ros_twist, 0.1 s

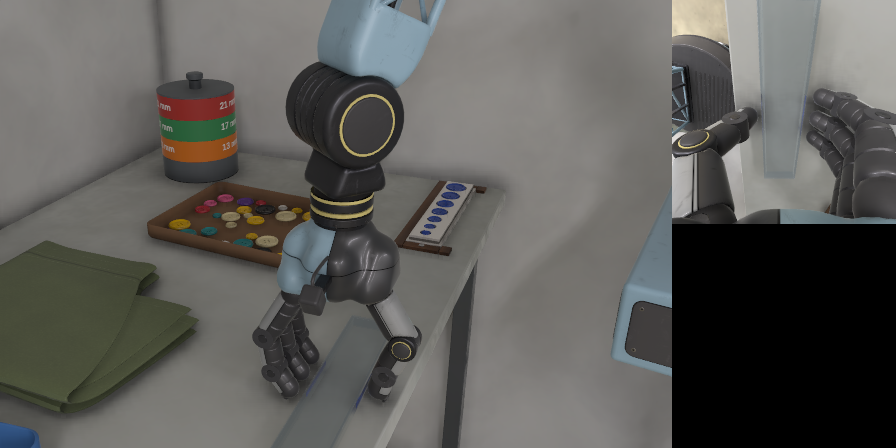R 424 295 24, 1 0 -100, 98 20 1, 65, tips 0 -45 176, 30 43 178, 0 43 178, -30 43 178. Base. Camera 108 836 479, 46 -78 -42, -86 -51 0

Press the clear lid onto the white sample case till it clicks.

twist: {linear: {x: 0.000, y: 0.000, z: 0.000}, angular: {x: 0.00, y: 0.00, z: 0.00}}
gripper: {position: 0.063}
thumb: {thumb_x: 0.000, thumb_y: 0.000, thumb_z: 0.000}
index: {index_x: 0.000, index_y: 0.000, index_z: 0.000}
middle: {middle_x: 0.000, middle_y: 0.000, middle_z: 0.000}
ring: {ring_x: 0.000, ring_y: 0.000, ring_z: 0.000}
cmd_vel: {linear: {x: 0.000, y: 0.000}, angular: {z: 0.00}}
